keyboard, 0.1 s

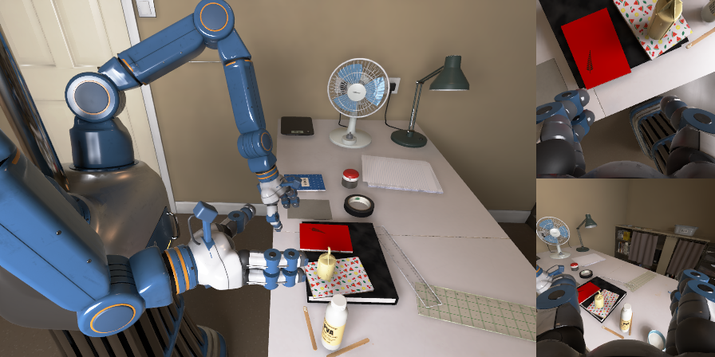R -3 345 345, 86 7 50, 50 -4 -86, 115, tips 0 -72 116, 15 70 117, -15 70 117. L 45 591 694, 36 92 -17, -38 -2 -92, 82, tips 0 53 117, 15 -52 118, -15 -52 118. Camera 1477, 0 56 83, 100 0 0

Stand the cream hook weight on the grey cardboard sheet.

L> d8 f2 s21 k1 q1 l4 x1
